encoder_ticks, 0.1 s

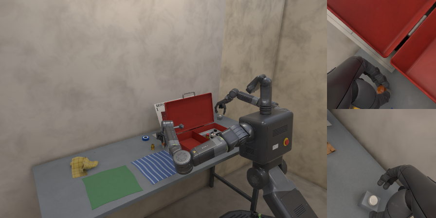R joints 87 47 -66 73 73 -66 9, 659 -307 70, 0 0 -100, 96 26 0, 54, tips 15 12 125, 24 81 126, 6 82 126, -10 41 66, -21 39 59. L joints 35 70 -18 106 72 -65 5, 508 392 32, 7 -2 -100, -95 29 -7, 9, tips 15 -33 124, 23 -52 125, 6 -62 125, -10 -40 61, -21 -40 55. Torso joints 205. Base. Camera -646 1130 782, 79 -50 -34, -54 -84 -1
3038,2582,1292,2884,2877,1292,2149,54,15,12,125,24,81,126,6,82,126,-10,41,66,-21,39,59,2449,2847,1849,3253,2869,1313,2105,9,15,-33,124,23,-52,125,6,-62,125,-10,-40,61,-21,-40,55,205,0,0,2048

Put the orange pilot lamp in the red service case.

3038,2582,1292,2884,2877,1292,2149,54,15,12,125,24,81,126,6,82,126,-10,41,65,-21,39,59,2456,2848,1850,3255,2872,1306,2106,0,15,-42,122,23,-49,124,6,-55,123,-10,-40,59,-21,-40,53,205,0,0,2048
